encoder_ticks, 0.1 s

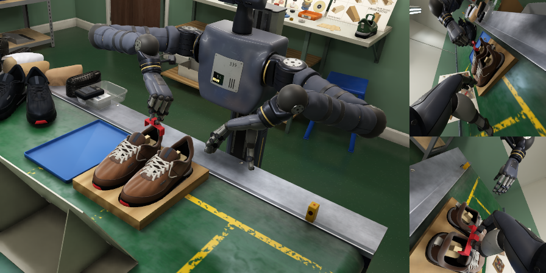R joints 96 34 -79 112 86 -63 -7, 486 -3 983, 30 -5 -95, 14 99 -1, 3, tips 15 34 124, 16 58 126, 6 45 63, -10 42 56, -22 42 51. L joints 83 72 -63 103 112 -71 -63, 520 300 1003, 41 1 -91, -7 100 -2, 96, tips 15 12 123, 21 -106 124, 4 -106 125, -13 -107 122, -28 -104 102. Torso joints 580. Base. Camera 1322 759 1608, -71 -49 -51, -61 79 9
3135,2438,1147,3327,3022,1329,1974,3,15,34,124,16,58,126,6,45,63,-10,42,56,-22,42,51,2997,2872,1330,3223,3327,1245,1334,96,15,12,123,21,-106,124,4,-106,125,-13,-107,122,-28,-104,102,580,0,0,2048

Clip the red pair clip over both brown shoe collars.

3117,2384,1156,3275,3061,1341,1866,0,16,43,121,18,48,123,6,45,63,-10,42,57,-22,42,51,2997,2872,1330,3222,3328,1245,1334,96,16,12,123,21,-106,124,4,-106,125,-13,-107,122,-28,-105,102,580,0,0,2048
